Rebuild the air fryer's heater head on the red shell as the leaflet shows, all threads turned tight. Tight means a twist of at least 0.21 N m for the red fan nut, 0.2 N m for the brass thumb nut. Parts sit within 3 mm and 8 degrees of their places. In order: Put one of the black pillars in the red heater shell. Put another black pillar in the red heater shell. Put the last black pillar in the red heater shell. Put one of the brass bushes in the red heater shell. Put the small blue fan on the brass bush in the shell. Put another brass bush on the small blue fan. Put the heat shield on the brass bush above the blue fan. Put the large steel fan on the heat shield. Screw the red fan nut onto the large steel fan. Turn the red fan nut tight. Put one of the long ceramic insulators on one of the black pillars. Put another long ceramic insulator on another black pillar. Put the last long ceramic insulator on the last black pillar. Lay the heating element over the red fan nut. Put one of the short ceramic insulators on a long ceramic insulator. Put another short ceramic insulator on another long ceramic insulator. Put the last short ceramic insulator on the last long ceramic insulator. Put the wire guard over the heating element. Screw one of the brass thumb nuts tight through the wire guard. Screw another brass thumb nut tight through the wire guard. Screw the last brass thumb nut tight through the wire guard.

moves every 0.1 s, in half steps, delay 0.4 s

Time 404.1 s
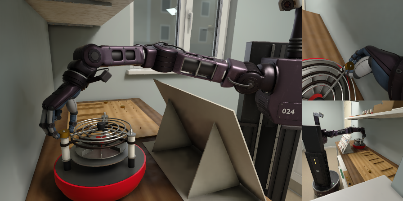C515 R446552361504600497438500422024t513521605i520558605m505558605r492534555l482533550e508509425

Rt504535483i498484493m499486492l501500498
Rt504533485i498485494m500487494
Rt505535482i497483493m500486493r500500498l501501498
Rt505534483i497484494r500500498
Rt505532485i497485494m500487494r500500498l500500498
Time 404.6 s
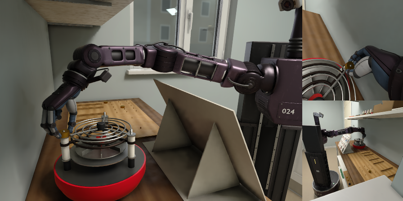C515 R446552361504600497438500422017t512524604i520554605m504553604r492534553l482533548e508509424

R503498499500502500500t505529487i498486495m500489495r500500498l500500498
R503498499500512500500t505527488i498487495m500490495r500500498
R504498499499524502500t504526490i498488496m500491496r500501498l500500498
R504498499499530502500t504525490i497489496r500501498l500501498e504480508
R503498499500532500500t505524491m500492497
R503498499500532500500r500501499
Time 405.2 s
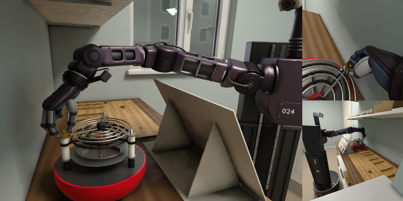C515 R446552361504600497437500422017t512524604i521554605m504553604r492534550l482534545e508509425

R503498499500534500500t505526490i498488496m500491496
R503498499500534500500t507527489i498487496m500490496
R503498499500532500500
R503498499499520502500
R503498499499510502500
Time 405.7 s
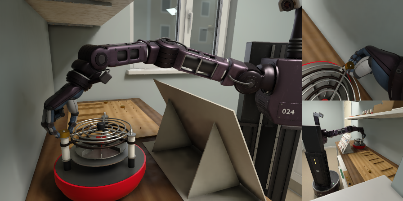C515 R446552361503600496420500440017t510524604i520555605m505553605r492535547l482535543e510503425

hold
R501498498
Rt507526489r500501499
hold
R501498498500508500500
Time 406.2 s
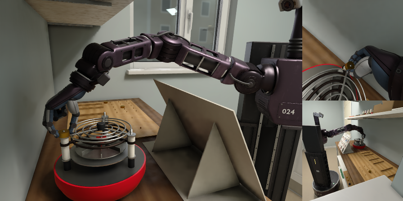C515 R446552361502600495411500455017t511524604i519555605m505553605r492535547l482535543e511499424

R503498497500522500500
R503498497500534500500
R503498497500538500500
R503498497500540500500
R503498497499540502500e515478456
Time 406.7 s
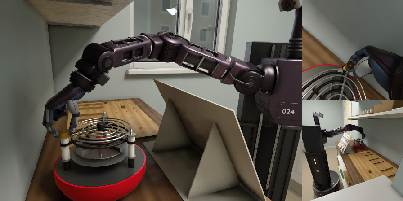C515 R446552361502600495409500458017t512524604i519555605m505553605r492536547l482535543e511498422

R501498496499532502500
R501498496500518500500
hold
hold
R501498496500516500500
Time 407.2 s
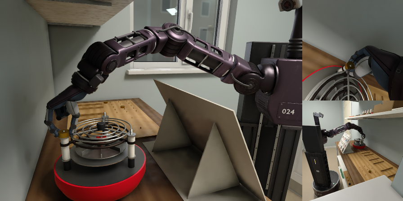C515 R446552361500600495401500489017t512524604i519555605m505553605r492536547l482535543e515493414

R501498496500530500500
R501498496499538502500
R501498496499540502500t508526489m500491496
R501498496500540500500
R501498496500538500500
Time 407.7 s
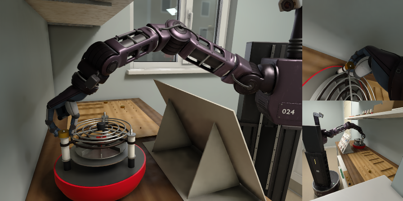C515 R446552361500600495400500503017t511524604i519554605m504553605r492536547l482535543e516492411

R501498496500526500500
Rt507528489i498487495
Ri498486495
Rt508528488m500490496
Ri499486495
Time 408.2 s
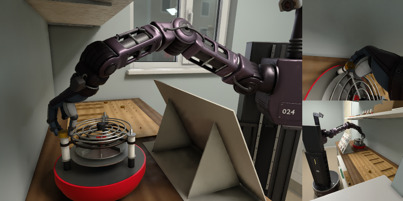C515 R446552361498600495405500531017t512524604i519554605m504553605r492536547l482535543e518493402

R499498497500508500500
R499498497500522500500
R499498496500534500500
R499498496499538502500
R499498496499532502500t508527489i498487495m500491496
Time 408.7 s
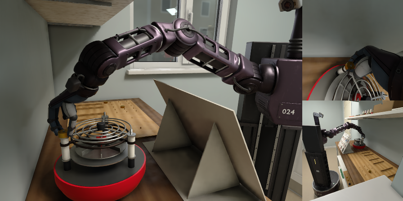C515 R446552361498600495406500533017t512524604i519554605m504553605r492536547l482535543e518494401

hold
R499498497500506500500
hold
hold
Rt507521493i498490497m501493497
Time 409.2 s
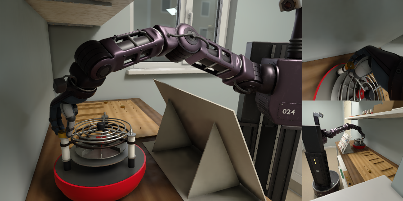C515 R446552361497600496417500556017t511524604i520554605m504553605r492536547l482535543e519499394

R500498500t502507498i499497499m500498499
Rt500499500i500501500m500501500
Rt500497500i501503500m499503500
Rt501496500i500505500m500505500
R504496499500496500500t502492500i500509500m500510500r500499503l500500502
R504496501500480500500t503493500i500506500m501508500l500499502
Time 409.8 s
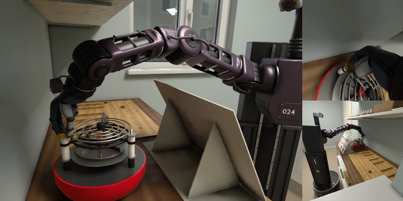C515 R446552361497600496417500556019t510522604i519555605m504553605r492536547l482535543e519499394

R503496503500460500500t502497500r500498506l500498505
R503498503500448500500r500499503l500499503
R503500503500444500500t500501500e490474556
R504500501500444500500t500501500r500500502l501500501
R502498501498444499500
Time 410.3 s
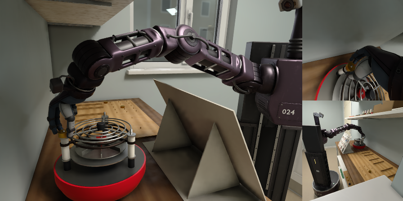C515 R446552360497600496413500549037t512514604i520563605m504563605r492535549l482534545e518496398

R502498501498446499500l500500501
R502498501500446500500r500500502l500500501
R504498501499446502500l500500501
R502498501499444502500l500500501
R502500501500444500500l500500501
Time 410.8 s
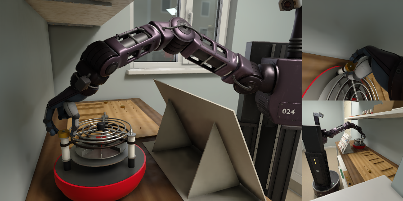C515 R446552360500600495400500505036t513515604i520563605m505564605r492534553l482533548e515492412

R502500501500444500500
R502500501500444500500
R502498501500446500500
R504498501500444500500
R504500501500448500500
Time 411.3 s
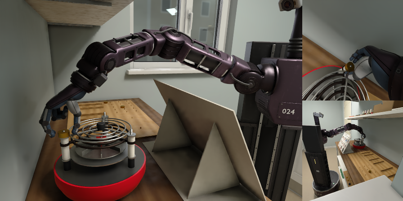C515 R446552361502600495409500459036t513515604i520563605m505564605r492534555l482533549e511500423

R504500501500464500500
hold
hold
R504498501
hold
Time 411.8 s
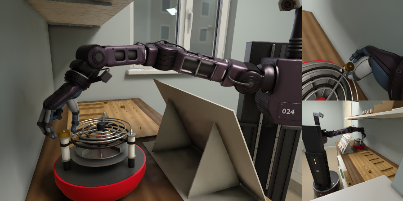C515 R446552360504600496436500424036t513515604i520563605m505564605r492534555l482533550e508509425

hold
Rt500512500i500489500m501489500
hold
Rt500505500i500495500m500495500
Rt501509497i499499499m500500499r500500499
Rt503524491i498491497m499493496r500500498l500500498
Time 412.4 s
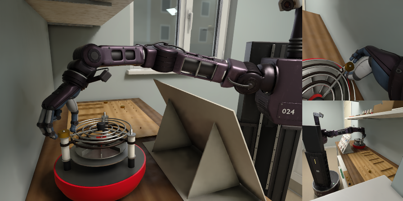C515 R446552360504600496438500422031t513517604i520561605m505562605r492534555l482533550e508509425

Rt505537481i498483493m499486492l501500498
Rt505537481i498482493m499486493r500500498
Rt506538480i497479492m500483493r500500498l501501498
Rr500500498l500500498
Rt507538479r499500498l500500498
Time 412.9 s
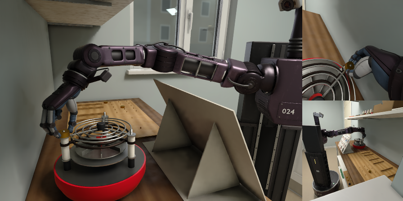C515 R446552361504600497438500422017t512524603i520555605m505554603r492534553l482533548e508509425

Rt507538479m498484492r499500498l500500498
Rt507537481i500481492m498485493r500500498
Rt507535483i500481493m498486493r500501498l500501498
Rt507533484i500482493m499487494r500501498
R504498499500506500500t506532485i499484494m499488494
R504498499500518500500t506530487i498485495m499489495r500501498l500501499
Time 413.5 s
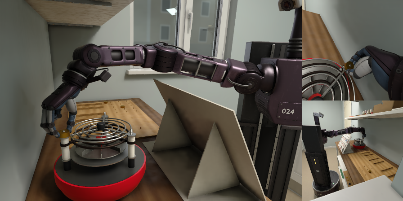C515 R446552361504600497438500421017t511524604i517555605m506553604r491534550l482533545e508509425

R505498497500528500500t506529488i498486495
R505498497500532500500t507528488m499490495e506476502
R504498499500532500500t508527489i498487495
R504498499500534500500m499491496r500501500
R505498497500534500500
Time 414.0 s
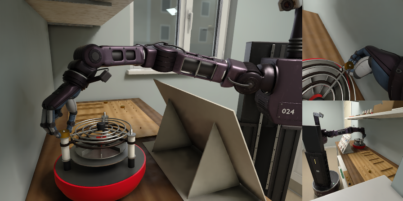C515 R446552361504600496433500426017t510524604i520554605m505553604r492535547l482535543e508508426

R503498497500534500500t509528488i497486495m499489495
R503498497499526502500t509529487m500489495
Rt509530486i498485494
R503498497500506500500
R503498497500502500500t509531486i498484494m500489495
